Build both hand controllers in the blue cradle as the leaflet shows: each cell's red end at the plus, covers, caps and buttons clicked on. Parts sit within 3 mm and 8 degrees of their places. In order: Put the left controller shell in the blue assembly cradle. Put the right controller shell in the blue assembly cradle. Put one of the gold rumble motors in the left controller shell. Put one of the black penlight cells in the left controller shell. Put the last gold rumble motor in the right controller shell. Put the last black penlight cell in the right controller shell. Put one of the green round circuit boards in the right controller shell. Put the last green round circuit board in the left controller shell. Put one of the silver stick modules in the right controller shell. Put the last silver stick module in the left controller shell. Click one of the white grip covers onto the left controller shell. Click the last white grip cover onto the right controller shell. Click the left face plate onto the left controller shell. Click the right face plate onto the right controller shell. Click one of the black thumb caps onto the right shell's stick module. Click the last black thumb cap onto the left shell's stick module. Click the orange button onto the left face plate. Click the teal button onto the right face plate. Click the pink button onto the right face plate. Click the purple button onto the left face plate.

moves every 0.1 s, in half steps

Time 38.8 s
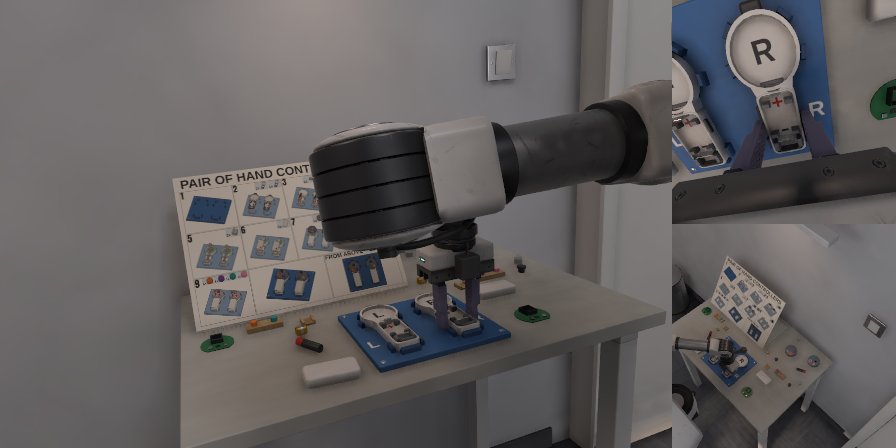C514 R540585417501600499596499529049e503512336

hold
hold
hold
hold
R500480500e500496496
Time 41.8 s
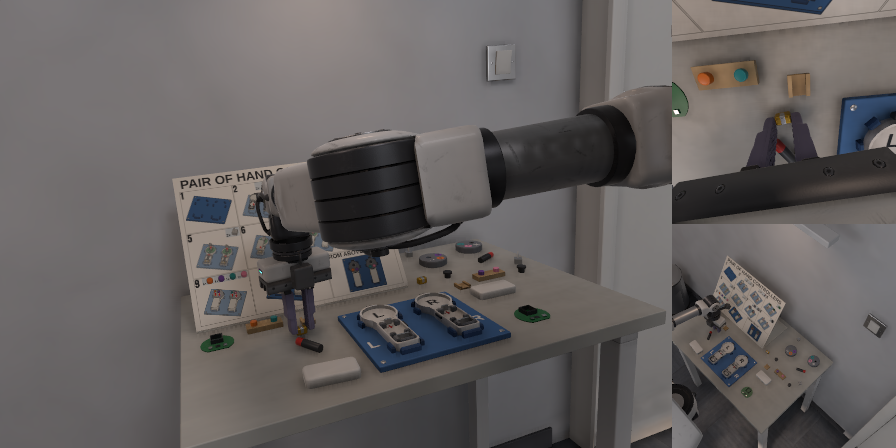C514 R476586427501600500590499543019e502514341

hold
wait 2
R503480498
R509460495500502500500
R527442484500504500500
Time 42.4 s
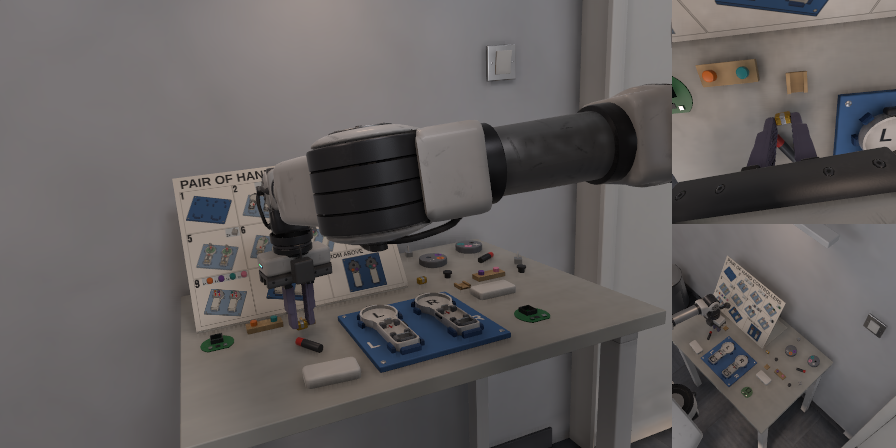C514 R477582426500600501591500542019e502511340

R551440472500504500500
R578454455500506500500e512478439
R600474442499510498500e517492427
R611490436499510498500e521498427
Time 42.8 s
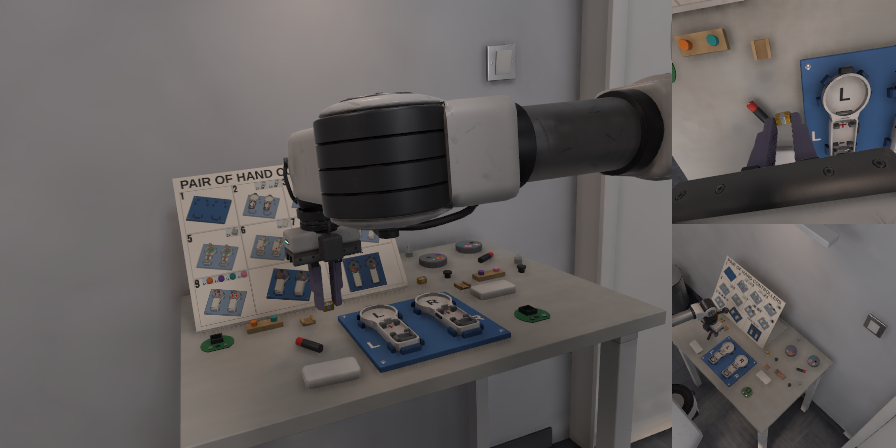C514 R492573418500600501593500538019e505507328

R612500438499510498500e523496430
R603508443499510498500
R587514450499508498500
R559518467499506498500
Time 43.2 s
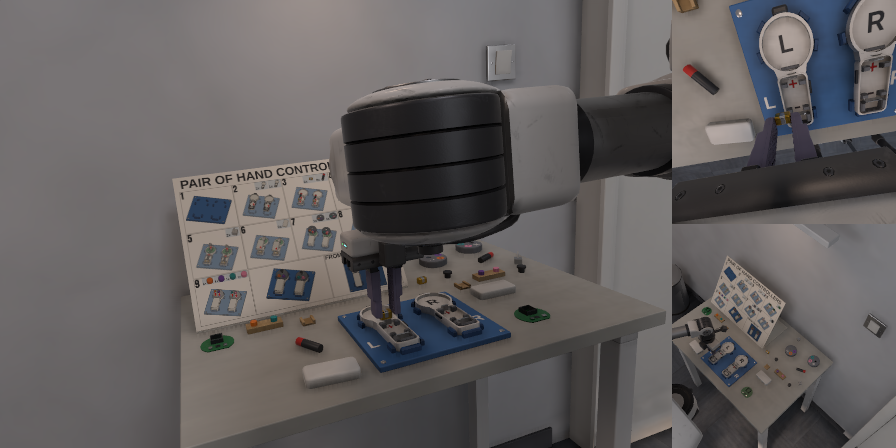C514 R513573406500600501595500531019e510506316

R535520481
R514514492
hold
R500500500
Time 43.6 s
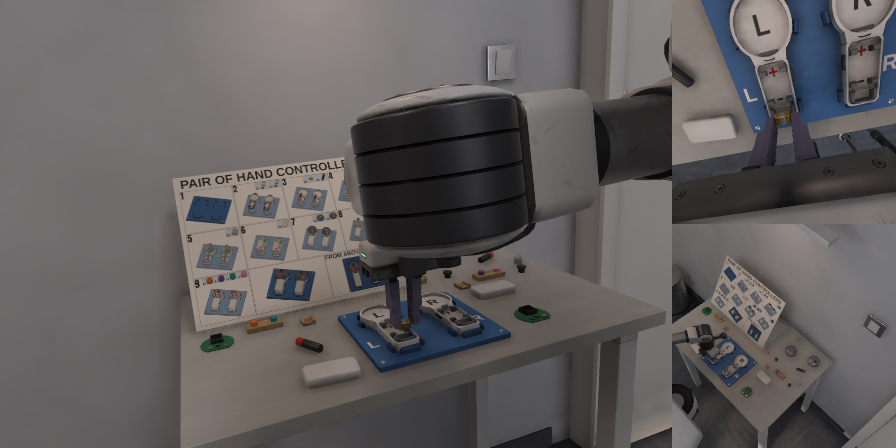C514 R517576403501600500595499530019e511507313

hold
R500502500
R500512500
R500522500
R500524500
